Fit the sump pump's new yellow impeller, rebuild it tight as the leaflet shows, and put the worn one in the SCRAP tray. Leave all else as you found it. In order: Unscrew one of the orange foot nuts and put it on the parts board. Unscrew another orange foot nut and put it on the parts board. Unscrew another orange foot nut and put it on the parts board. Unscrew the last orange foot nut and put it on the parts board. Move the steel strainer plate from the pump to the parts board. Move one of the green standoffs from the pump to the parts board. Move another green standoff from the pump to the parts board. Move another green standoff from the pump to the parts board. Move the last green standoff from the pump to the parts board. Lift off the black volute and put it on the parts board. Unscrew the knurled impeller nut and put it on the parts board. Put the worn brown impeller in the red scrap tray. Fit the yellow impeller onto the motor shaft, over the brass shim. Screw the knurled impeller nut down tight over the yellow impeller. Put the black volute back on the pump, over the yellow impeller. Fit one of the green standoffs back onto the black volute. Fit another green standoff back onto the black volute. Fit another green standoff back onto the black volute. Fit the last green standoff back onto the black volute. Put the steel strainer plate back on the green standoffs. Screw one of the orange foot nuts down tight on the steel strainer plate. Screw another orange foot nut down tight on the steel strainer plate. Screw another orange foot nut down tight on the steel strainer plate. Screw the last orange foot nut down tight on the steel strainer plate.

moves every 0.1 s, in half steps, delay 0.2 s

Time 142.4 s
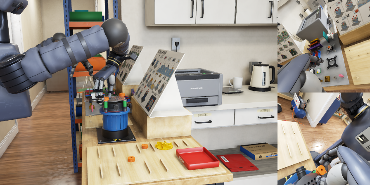C512 R467564534497600498414496450031t515524624i524570626m506569626r490540561l479539555e483499478 L423553627500600500415500448096t515512623i521394624m504394625r487393622l472396602e333538638

R500500497500614500500r500500502l500500502e525550387
R501500496500614500500r500500502e506522385
R500500497502612501500r500500502l500500502e489494389
R498498499503612500500r500500502
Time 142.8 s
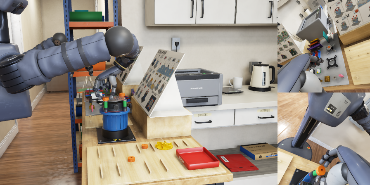C512 R467564533496600500403496523031t515524624i524570626m506569626r490540564l479539557e487506455 L424553627500600500415500448096t515512623i521394624m504394625r487393622l472396602e333538638

R497498500501608498500r500500502l500500502e468468410
R498500499501602498500
R498500499503586500500e459440455
R497498500503566500500
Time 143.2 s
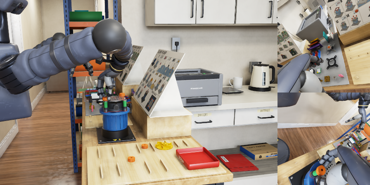C512 R467564533498600502450497587031t515524624i524570626m506569626r490540566l478539560e480499436 L423553627500600500415500448096t515512623i521394624m504394625r487393622l472396602e333538638

R497500500501554498500
R497500500498552499500
R498500499498548499500e451420530
R498500499500544500500e469454518
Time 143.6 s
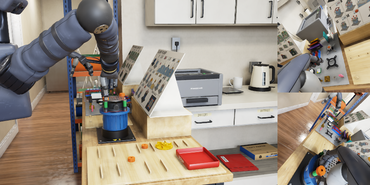C512 R467564533499600504494496600031t515524624i524570626m506569626r490540566l478539560e471482436 L423553627500600500415500448096t515512623i521394624m504394625r487393622l472396602e333538638

R498500499500540500500e484476513
R501500498500540500500e496494507
R500500500500540500500e513514500
R499500502500542500500e523526501
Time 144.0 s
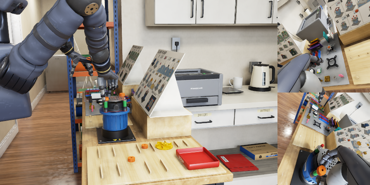C512 R467564533501600503529497596031t515524624i524570626m506569626r490540566l478539560e466476439 L423553627500600500415500448096t515512623i521394624m504394625r487393622l472396602e333538638

R500498503500560500500e535538517
R502500501500584500500e534524550
R502500501500600500500
R497500503500608500500e483456625
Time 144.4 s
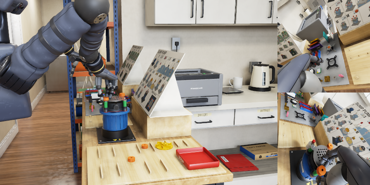C512 R467564533502600503566497575031t515524624i524570626m506569626r490540566l478539560e473482444 L423553627500600500415500448096t515512623i521394624m504394625r487393622l472396602e333538638

R497500503498612499500
R499500502498612499500e464468629
R500500500497612500500
R500500500499614502500e488512595
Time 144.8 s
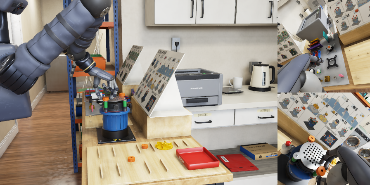C512 R467564534504600501600496502031t515524624i524570626m506569626r490540566l478539560e468474470 L423553627500600500415500448096t515512623i521394624m504394625r487393622l472396602e333538638

R498502499499614502500e502532575
R498502499499614502500 L500500500
R499502502499588502500e488510545
R499500502499542502500
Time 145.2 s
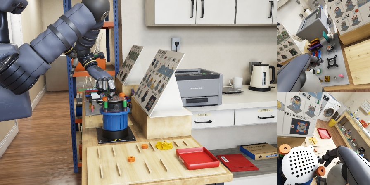C512 R467564533503600498567496426031t515524624i524570626m506569626r490540566l478539560e467478487 L423553627500600500415500448096t515512623i521394624m504394625r487393622l472396602e333538638

hold
hold
hold
Rt500505500i499493500m500495500
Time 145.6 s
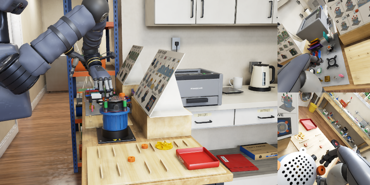C512 R467564533502600497552496415031t515524624i524570626m506569626r490540566l478539560e466478490 L423553627500600500415500448096t515512623i521394624m504394625r487393622l472396602e333538638

R500500500500498500500
R498500499500496500500t500505500i500492499m500494500
R498500499500492500500t500505500i500492499m500494500
R500500500500474500500t499500500i500498500m500494500
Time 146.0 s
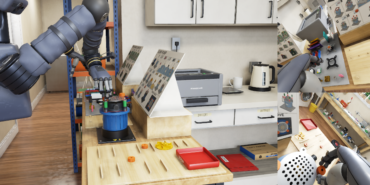C512 R467564533502600497553496415021t515528625i524564626m506565626r490540566l478539560e466478490 L423553627500600500415500448096t515512623i521394624m504394625r487393622l472396602e333538638

R500500500500452500500t500505499i499497499m500498499l501500499
R500500500500424500500t500510497i499495498m500497498r500500498l501501498
R500500500500400500500t501514496i499493498m499495497r500500497l501500497e508484444
R500500500500390500500t501512497r500500497l501500497
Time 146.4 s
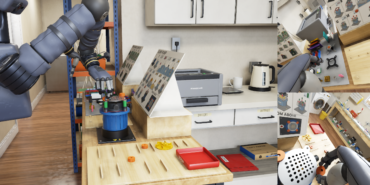C512 R467564533503600498585496448019t515529625i524562626m507563626r490540565l479539558e467476485 L423553627500600500415500448096t515512623i521394624m504394625r487393622l472396602e333538638

R500500497502388501500t501512497i499493498r500500497e523500404
R501500498502388501500r500500497l501500498
R501500498501390498500r500500497l500500498e531532374
R498500499501394498500r500500497l500500498
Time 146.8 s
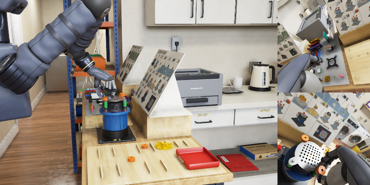C512 R467564533503600500598497520018t515529625i524562626m506562625r490540562l480539556e471477465 L423553627500600500415500448096t515512623i521394624m504394625r487393622l472396602e332538638

R498500499500398500500e520552378
R501500498502410501500r500501497l500501498
R501500498502424501500e501534428
R500500500499432502500
